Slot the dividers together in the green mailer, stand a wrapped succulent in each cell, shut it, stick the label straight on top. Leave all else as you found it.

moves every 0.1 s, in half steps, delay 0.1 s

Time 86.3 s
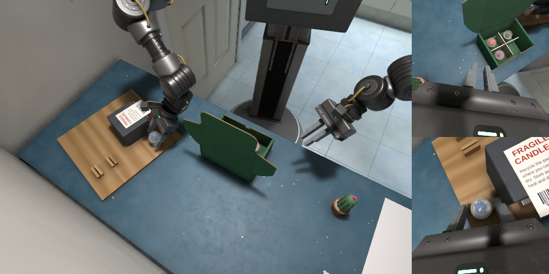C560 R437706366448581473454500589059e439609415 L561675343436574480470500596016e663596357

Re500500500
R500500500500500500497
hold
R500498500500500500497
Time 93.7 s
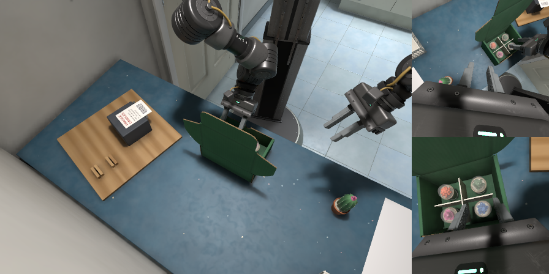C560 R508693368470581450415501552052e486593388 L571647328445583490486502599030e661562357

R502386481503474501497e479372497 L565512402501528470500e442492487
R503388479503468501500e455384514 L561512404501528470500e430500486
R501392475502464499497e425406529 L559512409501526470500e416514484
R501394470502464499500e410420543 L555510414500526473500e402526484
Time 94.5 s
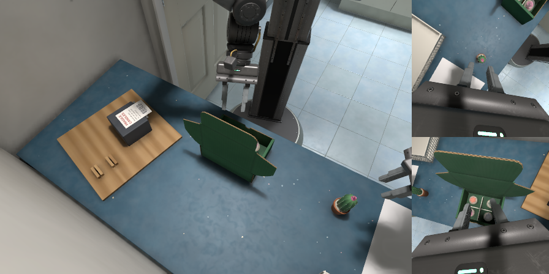C560 R508650357495582442400499508040e459556401 L593651296474596506520499598030e632567352

R496440462500460500497
R494450458500460500500
R491462455500460500497
R490468454500460500500
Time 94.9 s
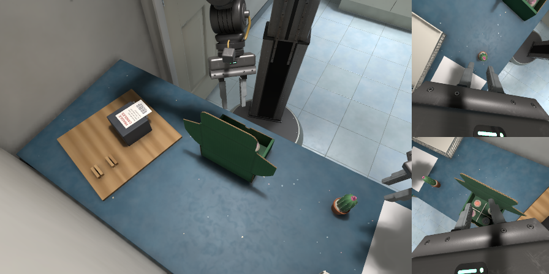C560 R507638349510582444402499480034e447555411 L593651296475597505520500598030e632567352

R489476456500460500497 L500502500
R489482456500460500500e487500513
R489490456501460502500e496504502
R490494454501460502500e502510495
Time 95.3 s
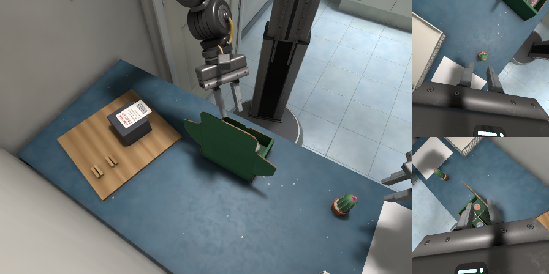C560 R505633339525583450412499453031e444555414 L593652296475597505520500598030e632567352

R489502452502460499500e509514487
R486508451502462499500
R485514452500462500500
R485520454501460502500
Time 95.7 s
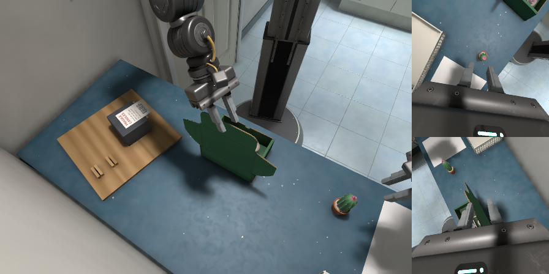C560 R502634329538583460428499430031e448558409 L593652296475597505520500598030e632567352

R485526454501460502500
R487528453500462500500
R487534453500462500500
R485536454500462500500
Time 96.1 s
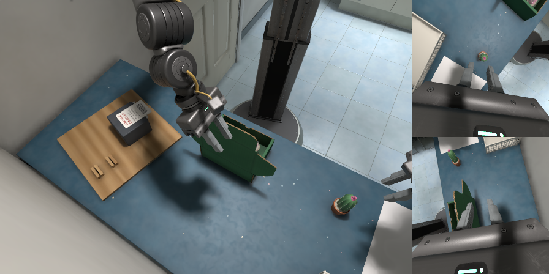C560 R500639319548583473451500413031e459564400 L593652296475597505520500598030e632567352

R485538456501464502500
R485536458500468500500
R489526465500476500500e595588461
R494516479500482500500
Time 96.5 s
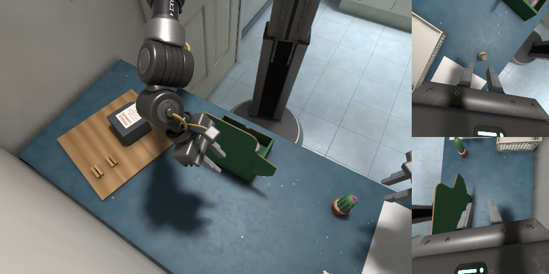C560 R497647311553584486474500403031e479579389 L593652296475597505520500598030e632567352

hold
R497502499498498501500
hold
R498500501500500500500
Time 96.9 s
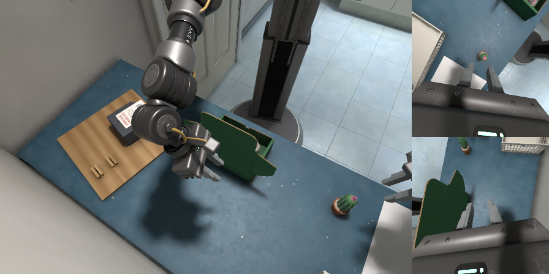C560 R496649309553584489480500402031e484585388 L593652296475597505520500598030e632567352

hold
hold
hold
B499500497
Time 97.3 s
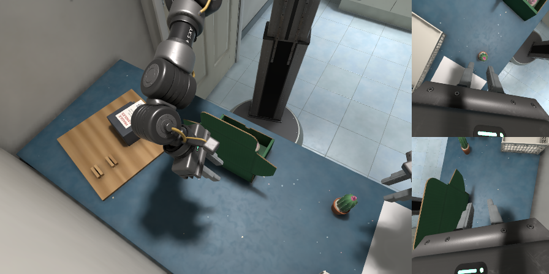C560 R496649309553584490480500402031e485586388 L593652296475597505520500598030e632567352

B494500485
B488500468
R494498505 L494496505 B482501452
R491496509 B477501441
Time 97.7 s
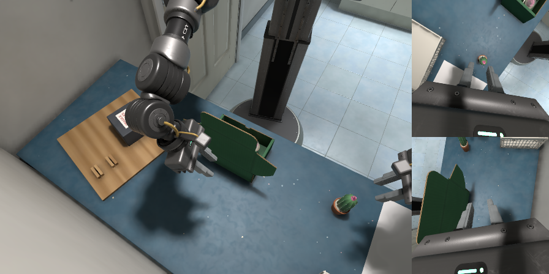C560 R487649316552584486474501403031e478586400 L583652297475597507526500596030e622567352

L491494509 B474501435
L498496505500500500500 B473501434
R504498503 B475501436
B478501445
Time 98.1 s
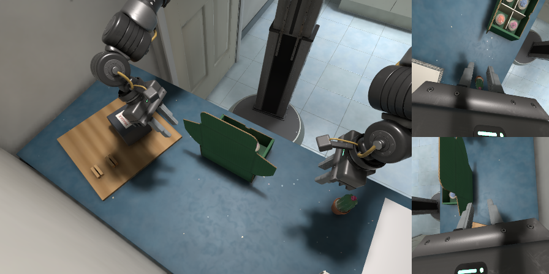C560 R460649348549584476456500410031e468586431 L550651311477597512545500590030e600567356

R504500496 B484501458
B490500474
L502502495
R504502491 L505504493
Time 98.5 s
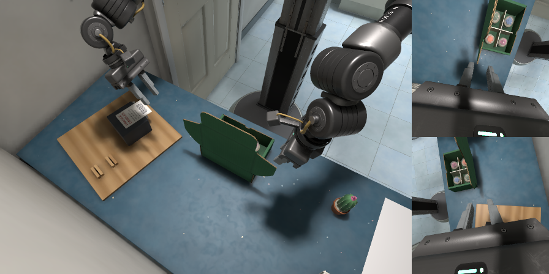C560 R448648368546584471446500416031e466586445 L534651321479597514554500584030e591567359

hold
hold
hold
hold
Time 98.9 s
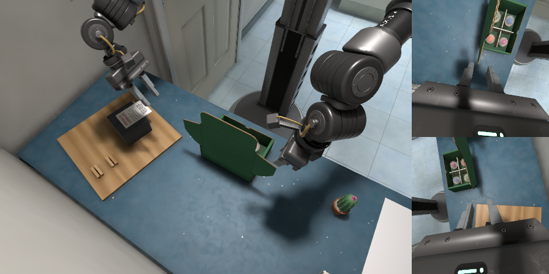C560 R450649366546584471447500415031e466586444 L536652319478597514554500584030e592567359

hold
hold
hold
hold
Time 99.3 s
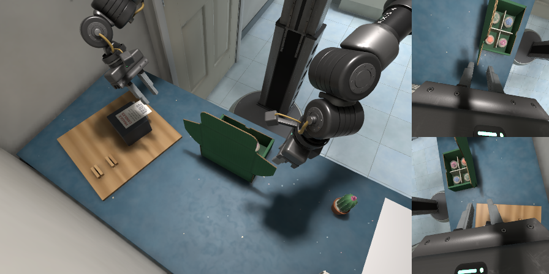C560 R449649367546584471446500416031e466586445 L535652320479597514554500584030e591567359

hold
R499506503e500506500 L499504503e500506500
R499520503e500520500 L499520503e500520500
R500534500e500534500 L500534500e500534500
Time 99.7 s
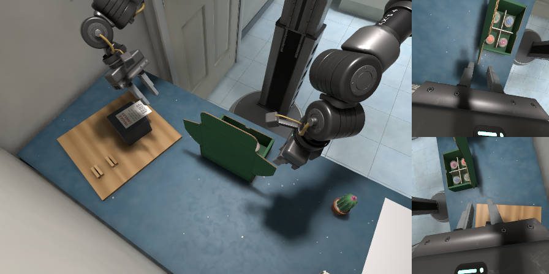C560 R449649367546584471447500415031e466588445 L535652320479597514554500584030e591569359

R501538497e500538500 L501538497e500538500
R499528498e500528500 L499528498e500528500
hold
hold
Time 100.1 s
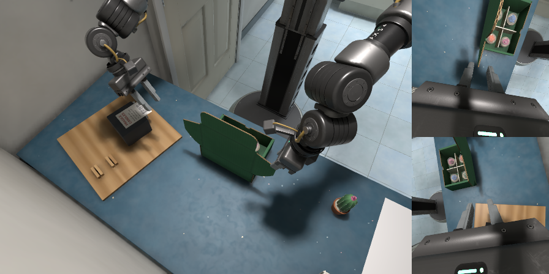C560 R449656366546584471447500416031e466593445 L535659320479597514554500584030e591574359

hold
hold
hold
R517512494
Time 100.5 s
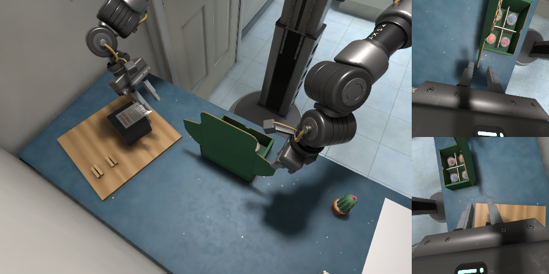C560 R449656367546584471446500416031e466593445 L535659320479597514554500584030e591574359

R536524491
R558536486500498500500
R570546483 L503502501
R573550481500496500500 L499518498
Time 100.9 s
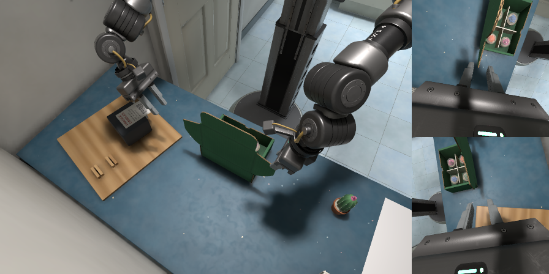C560 R459663364546584471447500415031e467592444 L535659320479597514554500584030e591574359

R566550480 L495536498500498500500
R551550481 L491546500
R536548482 L491546505
R525540487 L492536506
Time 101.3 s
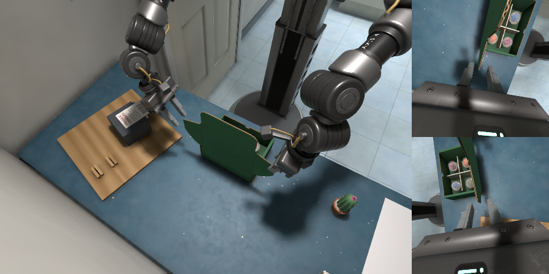C560 R470672360547584472448500414031e473598441 L534666320479597514553499585030e589580359

R516526492500500500497 L494526505500500500497
R507514496 L497514504
R504506498
R500502500500500500497 L500500500500500500497
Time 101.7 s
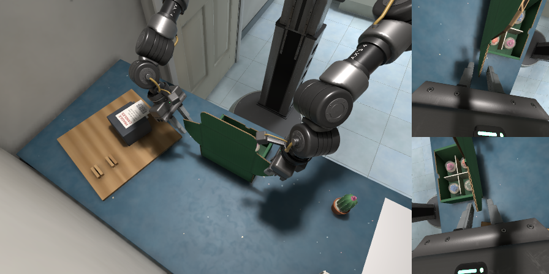C560 R473677359547584472448500414028e477604440 L533671321479597514553499585027e588583359

hold
R500500500500500500497 L500500500500500500497
hold
R500498500500500500497 L500500500498500501497
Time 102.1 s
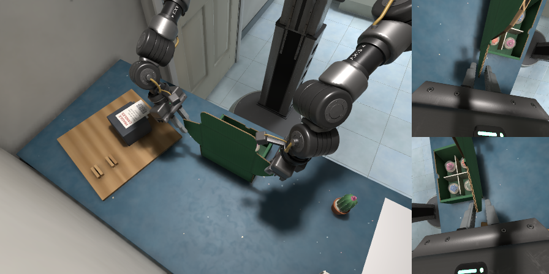C560 R473677359547584472448501414022e478604439 L533671321479597514553499585021e588583359

hold
R500500500500500500497 L500498500500500500497
hold
R500500500500500500497 L498500501500500500497
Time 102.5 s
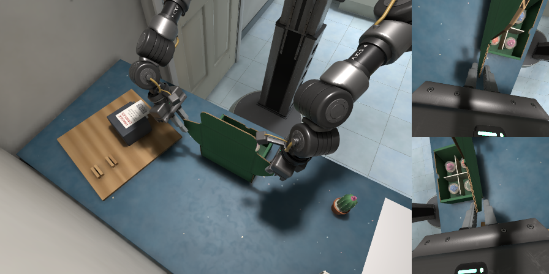C560 R473677359547584472448501414016e478604439 L533671321478597514553500585015e588583359

hold
R500498500500500500497 L501500502500500500497
hold
R501500502500500500497 L500498500501500502497
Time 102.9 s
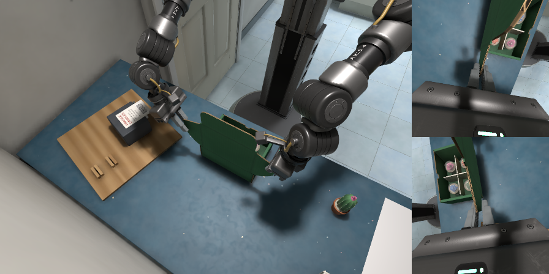C560 R473677359547584472448501414010e478604439 L533672321479597514553500585007e588583359

hold
R500500500500500500497
L500498500500500500500
hold
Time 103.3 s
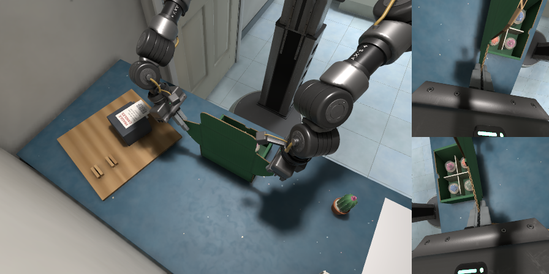C560 R473677359547584472448501414002e478604439 L533672321478597514553500585002e588583359

hold
hold
R501500502500500500507
R501500502500504500500 L501498502500496500500
R503500505500512500500 L503498505500488500500
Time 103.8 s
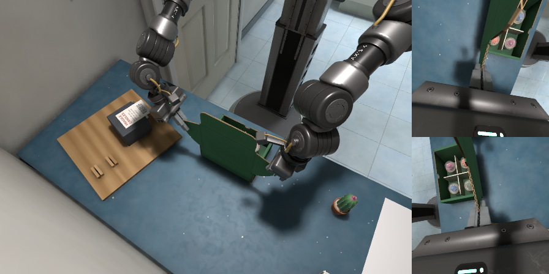C560 R473677359547584472447501415002e477603440 L533671321478597514553500585002e588583359

R507500510500522500500 L503498510500478500500
R510500515500530500500 L505500513500470500500
R513498516500536500500 L504498516500464500500
R514498515499538498500e436488550 L504498516501462502500
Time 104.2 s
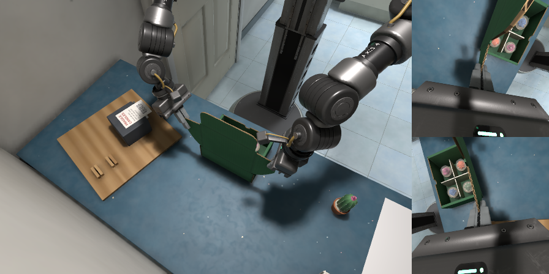C560 R475677361537584462429500430003e464594447 L534671324476597508531500595002e596582356

R515498512499538498500 L502498517501460502500
R517498512499538498500 L502498517501460502500
R519498511499540498500 L502498517501460502500
R521498510499540498500 L502498517501460502500
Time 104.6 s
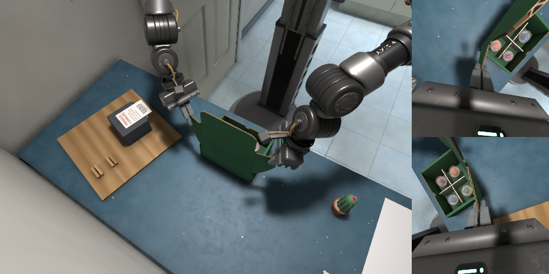C560 R477677364527584453414499449003e455594454 L534671326474597501507500600002e604583354

R520500508499540498500 L500498518501460502500
R518500504499538498500 L497500517502462499500
R520502503499540498500 L497502517502462499500
R520502503499540498500 L497502517501462502500
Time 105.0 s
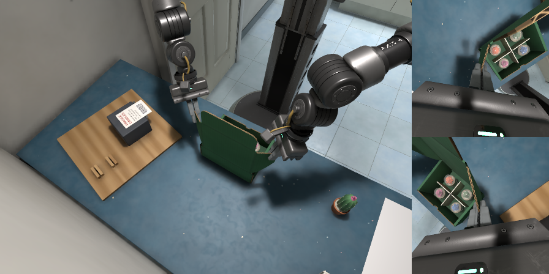C560 R481677365510584447402499480003e453595456 L534671330475597493476500597002e606584353

R521502503497538499500 L498502519499462503500
R523502502497538499500 L497500517499462503500
R523502502496538500500 L496500518499460503500
R523504502494538501500 L494502519497460504500
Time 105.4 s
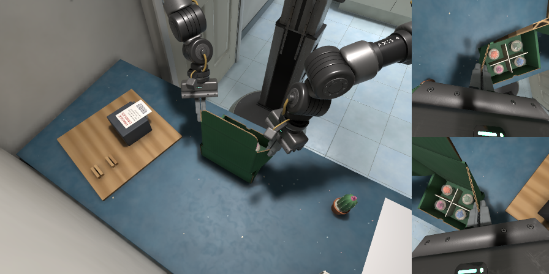C560 R485677366497583444400499504003e456597454 L533671333476596486453501588002e607585353

R523506502492538502500 L495504521496462506500
R523506502492538502500 L496504522495464507500
R523506502490538503500 L495504521493464508500
R522508500488538504500 L495504521494464510500
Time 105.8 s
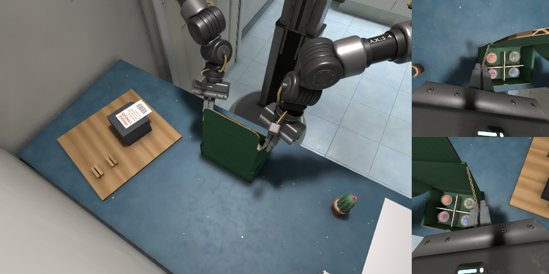C560 R489678366479579442405498532003e462601449 L532672337477594475430502572002e606588353

R522510500487536502500 L497508520492464511500
R522512500484534504500 L496508522489466514500
R522516504479528508500 L500514522484472517500
R519520511473518514500 L506520526476484519500
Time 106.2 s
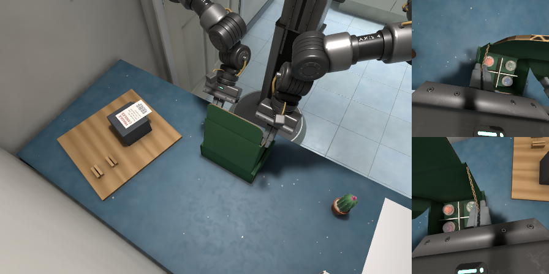C560 R494680367460569440417500555003e472608443 L532675341475588460414499552002e604591354

R517526516471508517500e521536496 L514524527471494519500
R514528518469502518500e517528498 L514524524471500519500e512532501
R510526515472500516500 L513522521475500517500
R508520512481500512500 L507516514481500512500
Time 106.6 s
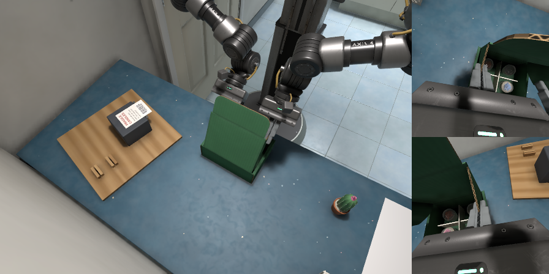C560 R496684369453552429418502557003e476614443 L534679346466576444414498551002e606598354

R504514507488500508500 L505510509490500507514
hold
R501504502 L500500500500500500500
hold
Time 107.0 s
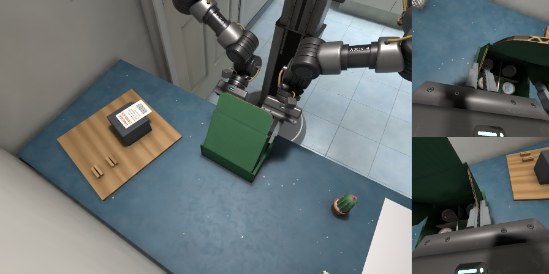C560 R496686370450546426418502557003e477615443 L535680347463572441414498551017e607601354

hold
hold
L504492507
L514476520
L524458526499506498500
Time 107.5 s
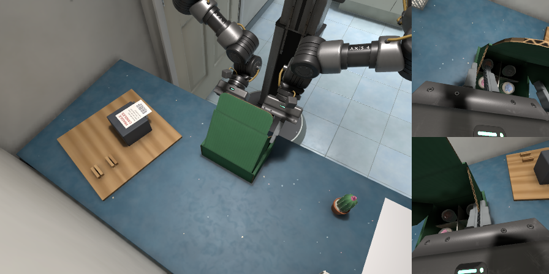C560 R497686370451546426417502556003e477615443 L536678348463572441414498551016e606599354

L527442522499514498500
L526436507501524497500
L521444492502532495500
L515450481502536495540
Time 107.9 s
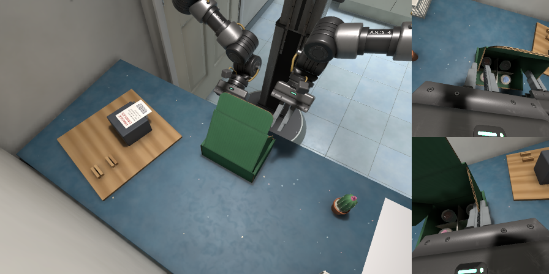C560 R496686370451546426417502556003e477615442 L541666350457573447423500563016e618592352

L511450477501540497540
L511448477501540497540
L512448478501540497535
L510450479500540496500e570470509
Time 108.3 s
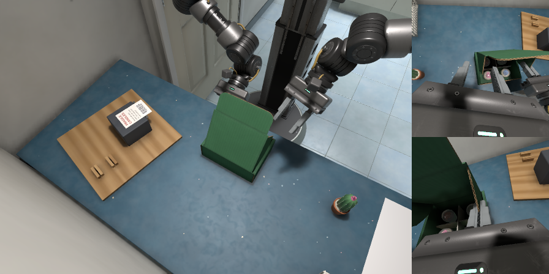C560 R496686370451546426417502556003e477615443 L544654345445575463446501584070e639588352

L508454480500538496500
L502458481500538496500
L491466487501540497500
L478476496501540497500
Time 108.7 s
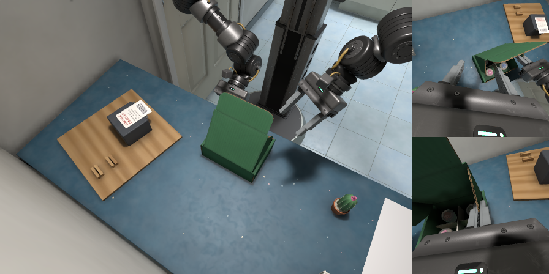C560 R496686370451546426417502556003e477615442 L544647342439576478468503595070e647583353

L465486502501538497500
L456496506500538496500
L451500509500538496500
L446500509500538496500
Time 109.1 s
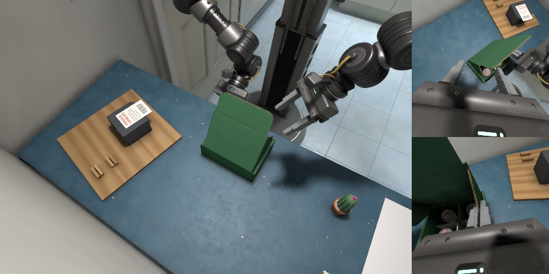C560 R496686370451546426417502556003e477615442 L534645343438578498499503600070e640582352

L448500508500538496500
L451502509500538496500
L451502509500538496500
L451502509500538496500
